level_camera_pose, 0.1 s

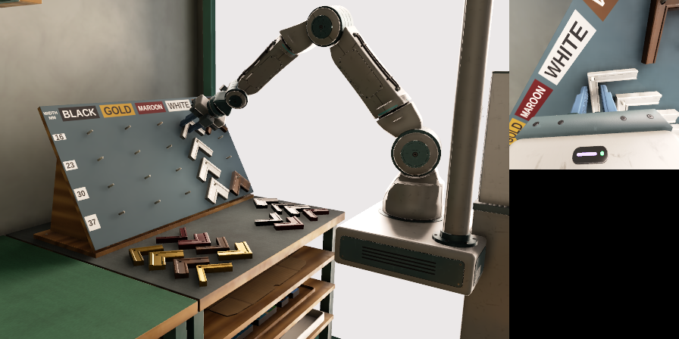R -215 180 1561, -75 49 45, 66 62 42, 24. Camera 449, 0 20 98, 100 -1 0
R446545640425549545566562542024

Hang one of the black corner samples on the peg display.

R448544639425549545566562542030
